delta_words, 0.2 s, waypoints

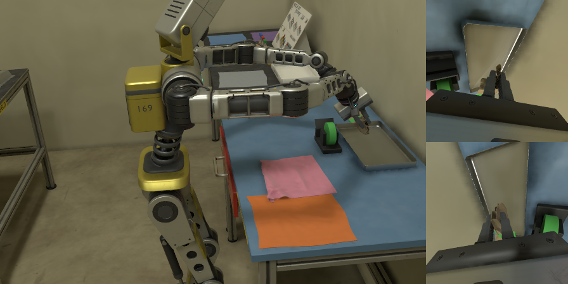R 474 705 1522, 51 83 24, -84 54 -9, 16. L 469 711 1689, 53 76 -38, 84 -53 9, 9. Base. Camera 1713, -3 44 90, 100 6 0

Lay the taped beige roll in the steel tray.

R right 5 down 26 away 1 tipaway 0 close 5 L right 6 down 24 away 1 tipaway 0 close 2
